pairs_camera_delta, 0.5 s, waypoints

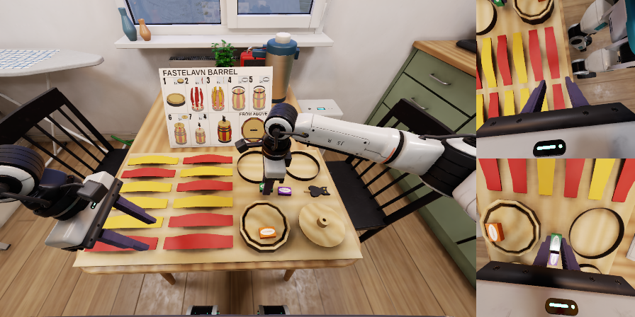R 90 91 574, 0 66 75, 4 -75 66, 25. L -220 177 424, 34 61 71, 3 75 -66, 50. Base. Head 0 49. Camera 539, 0 -66 -75

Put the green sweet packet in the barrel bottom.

R: position x=+3 y=-3 z=-47 rotation rx=-0.2 ry=+12.4 rz=+14.3 grip=-8 | L: position x=+0 y=+0 z=+0 | base forward=+0 left=+0 turn_left=+0.0 | head pan=-0.1 tilt=+0.0
